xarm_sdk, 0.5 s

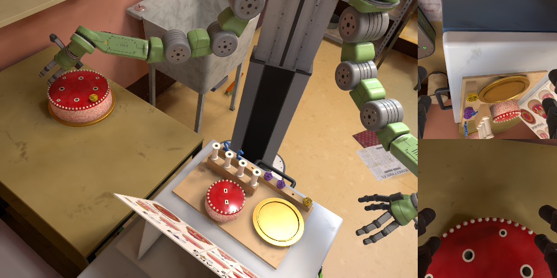R 315 -834 149, -9 -67 -74, -99 14 0, 112, tips 18 -64 146, 18 64 146, -18 63 147, -18 -64 147. L 577 344 115, 10 -58 -81, 95 -19 25, 126, tips 19 74 146, 18 -74 146, -18 -74 146, -18 74 146. Base. Camera 1152 -87 990, -63 -9 -77, -26 96 10
right.set_servo_cartesian([315.2, -834.1, 149.2, -179.6, -42.3, -98.2])
right.set_gripper_position(754)
right.move_thumb(18.4, -63.9, 146.2)
right.move_index(18.4, 63.9, 146.5)
right.move_middle(-18.4, 63.4, 146.7)
right.move_ring(-18.4, -64.1, 146.6)
left.set_servo_cartesian([576.6, 344.4, 114.9, 163.1, 31.9, 69.6])
left.set_gripper_position(850)
left.move_thumb(18.6, 74.4, 146.3)
left.move_index(18.4, -73.7, 146.4)
left.move_middle(-18.4, -74.1, 146.3)
left.move_ring(-18.4, 74.3, 146.3)
base.move(0.0, 0.0, 0.0)

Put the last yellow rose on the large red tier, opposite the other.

right.set_servo_cartesian([318.2, -813.6, 153.3, -180.0, -42.2, -98.1])
right.set_gripper_position(752)
right.move_index(18.4, 64.3, 146.3)
right.move_middle(-18.4, 63.8, 146.6)
right.move_ring(-18.4, -63.7, 146.2)
left.set_servo_cartesian([577.0, 344.0, 114.8, 163.1, 32.0, 69.6])
left.move_thumb(18.6, 74.8, 146.4)
left.move_index(18.4, -73.7, 146.5)
left.move_middle(-18.4, -73.6, 146.2)
left.move_ring(-18.4, 73.7, 146.1)
